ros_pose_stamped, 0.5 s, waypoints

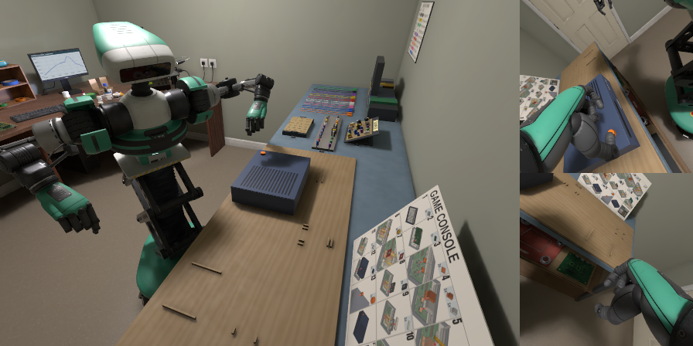R 406 -318 156, -1 1 -100, 91 42 -1, 21, tips 15 22 124, 15 72 125, 6 43 74, -10 40 66, -21 40 59. L 279 347 175, 3 -2 -100, -49 87 -3, 30, tips 16 -16 107, 16 -78 108, 6 -44 74, -10 -41 66, -21 -39 59. Base. Camera 1072 -279 644, -64 53 -55, 65 76 -1
right_pose: {position: {x: 0.4061, y: -0.3178, z: 0.1562}, orientation: {x: -0.538, y: -0.843, z: 0.000, w: 0.006}}
right_gripper: {position: 0.0211}
right_thumb: {thumb_x: 0.0150, thumb_y: 0.0215, thumb_z: 0.1241}
right_index: {index_x: 0.0152, index_y: 0.0720, index_z: 0.1249}
right_middle: {middle_x: 0.0061, middle_y: 0.0433, middle_z: 0.0742}
right_ring: {ring_x: -0.0103, ring_y: 0.0402, ring_z: 0.0658}
right_little: {little_x: -0.0213, little_y: 0.0395, little_z: 0.0594}
left_pose: {position: {x: 0.2792, y: 0.3474, z: 0.1748}, orientation: {x: -0.256, y: 0.966, z: -0.015, w: 0.011}}
left_gripper: {position: 0.0301}
left_thumb: {thumb_x: 0.0157, thumb_y: -0.0157, thumb_z: 0.1070}
left_index: {index_x: 0.0160, index_y: -0.0777, index_z: 0.1079}
left_middle: {middle_x: 0.0064, middle_y: -0.0438, middle_z: 0.0743}
left_ring: {ring_x: -0.0100, ring_y: -0.0405, ring_z: 0.0658}
left_little: {little_x: -0.0210, little_y: -0.0390, little_z: 0.0592}
base: {forward: 0.0000, left: 0.0000, turn_left: 0.000}

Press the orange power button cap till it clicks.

right_pose: {position: {x: 0.4063, y: -0.3177, z: 0.1558}, orientation: {x: -0.538, y: -0.843, z: 0.000, w: 0.006}}
right_gripper: {position: 0.0212}
right_thumb: {thumb_x: 0.0148, thumb_y: 0.0217, thumb_z: 0.1242}
right_index: {index_x: 0.0151, index_y: 0.0716, index_z: 0.1248}
right_middle: {middle_x: 0.0060, middle_y: 0.0436, middle_z: 0.0738}
right_ring: {ring_x: -0.0104, ring_y: 0.0409, ring_z: 0.0650}
right_little: {little_x: -0.0210, little_y: 0.0396, little_z: 0.0594}
left_pose: {position: {x: 0.2672, y: 0.3480, z: 0.1829}, orientation: {x: -0.257, y: 0.966, z: -0.013, w: 0.005}}
left_gripper: {position: 0.0302}
left_thumb: {thumb_x: 0.0156, thumb_y: -0.0157, thumb_z: 0.1068}
left_index: {index_x: 0.0160, index_y: -0.0778, index_z: 0.1078}
left_middle: {middle_x: 0.0057, middle_y: -0.0437, middle_z: 0.0743}
left_ring: {ring_x: -0.0100, ring_y: -0.0403, ring_z: 0.0655}
left_little: {little_x: -0.0206, little_y: -0.0390, little_z: 0.0594}
base: {forward: 0.0000, left: 0.0002, turn_left: 0.000}
